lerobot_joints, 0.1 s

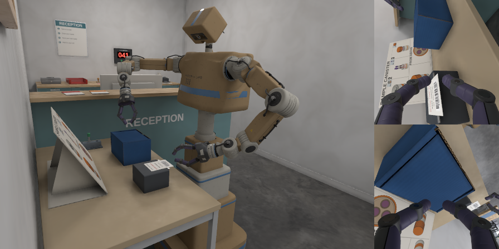R joints 91 33 -97 96 -51 7 18, 446 -95 181, 12 52 -84, -75 61 27, 17, tips 0 -17 146, 0 17 147. L joints 43 68 -111 104 35 14 64, 362 244 93, 62 -72 -29, -33 10 -94, 16, tips 0 17 146, 0 -16 146. Torso joints 555. Base. Camera 872 1028 494, -56 -79 -26, -82 57 4
{"right_j1.pos": 90.7, "right_j2.pos": 32.8, "right_j3.pos": -97.2, "right_j4.pos": 95.7, "right_j5.pos": -51.0, "right_j6.pos": 6.6, "right_j7.pos": 17.9, "right_grip.pos": 13, "right_thumb_x.pos": 0.0, "right_thumb_y.pos": -16.8, "right_thumb_z.pos": 146.0, "right_index_x.pos": 0.0, "right_index_y.pos": 16.6, "right_index_z.pos": 146.6, "left_j1.pos": 42.6, "left_j2.pos": 68.2, "left_j3.pos": -110.7, "left_j4.pos": 104.4, "left_j5.pos": 34.8, "left_j6.pos": 14.3, "left_j7.pos": 63.6, "left_grip.pos": 13, "left_thumb_x.pos": 0.0, "left_thumb_y.pos": 16.8, "left_thumb_z.pos": 146.0, "left_index_x.pos": 0.0, "left_index_y.pos": -16.1, "left_index_z.pos": 146.3, "t1.pos": 555.4, "forward.pos": 0.0, "left.pos": 0.0, "turn_left.pos": 0.0}

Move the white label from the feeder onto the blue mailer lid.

{"right_j1.pos": 94.3, "right_j2.pos": 33.6, "right_j3.pos": -101.9, "right_j4.pos": 91.2, "right_j5.pos": -46.4, "right_j6.pos": 13.8, "right_j7.pos": -7.9, "right_grip.pos": 13, "right_thumb_x.pos": 0.0, "right_thumb_y.pos": -16.2, "right_thumb_z.pos": 145.7, "right_index_x.pos": 0.0, "right_index_y.pos": 17.1, "right_index_z.pos": 146.4, "left_j1.pos": 39.2, "left_j2.pos": 67.5, "left_j3.pos": -109.4, "left_j4.pos": 98.6, "left_j5.pos": 39.2, "left_j6.pos": 20.5, "left_j7.pos": 70.2, "left_grip.pos": 13, "left_thumb_x.pos": 0.0, "left_thumb_y.pos": 17.5, "left_thumb_z.pos": 145.8, "left_index_x.pos": 0.0, "left_index_y.pos": -16.0, "left_index_z.pos": 146.2, "t1.pos": 553.5, "forward.pos": 0.0, "left.pos": 0.0, "turn_left.pos": 0.0}
